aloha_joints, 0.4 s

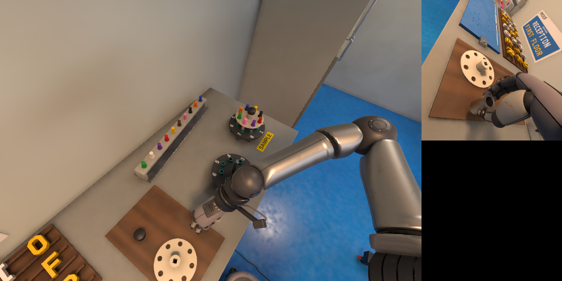R joints 113 67 54 128 -90 -36 -2, 408 -99 67, 0 0 -100, 51 86 0, 16, tips 13 25 104, 20 55 105, 5 53 105, -8 34 52. Torso joints 770. Base. Camera 354 31 630, 30 -54 -79, -82 -57 8
[1.973, 1.178, 0.945, 2.228, -1.579, -0.636, -0.042, 0.20, 0.013, 0.025, 0.104, 0.020, 0.055, 0.105, 0.005, 0.053, 0.105, -0.008, 0.034, 0.052, 0.770, 0.000, 0.000, 0.000]

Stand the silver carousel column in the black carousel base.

[2.168, 1.464, 1.014, 2.122, -1.274, -0.960, -0.382, 0.01, 0.014, 0.039, 0.100, 0.019, 0.047, 0.104, 0.004, 0.046, 0.103, -0.008, 0.034, 0.051, 0.770, 0.000, 0.000, 0.000]
